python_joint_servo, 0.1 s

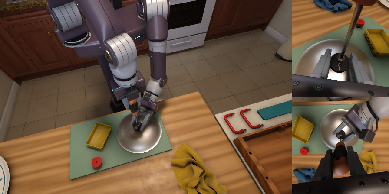R joints -11 23 24 90 0 43 15, 466 -111 242, 0 0 -100, 6 100 0, 32. L joints -24 42 70 55 139 48 10, 470 -111 69, 44 -73 -51, -86 -51 -1, 41. Torso joints 769. Base. Camera 768 -190 693, -54 24 -81, 47 88 -5
right.servo_j([-0.192, 0.396, 0.424, 1.574, 0.000, 0.744, 0.256])
right.gripper.move(0.032)
left.servo_j([-0.412, 0.729, 1.215, 0.960, 2.419, 0.846, 0.173])
left.gripper.move(0.041)
torso.move(0.769)
base.move(0.000, 0.000, 0.000)

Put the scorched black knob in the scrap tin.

right.servo_j([-0.193, 0.394, 0.425, 1.574, 0.009, 0.738, 0.756])
right.gripper.move(0.000)
left.gripper.move(0.031)
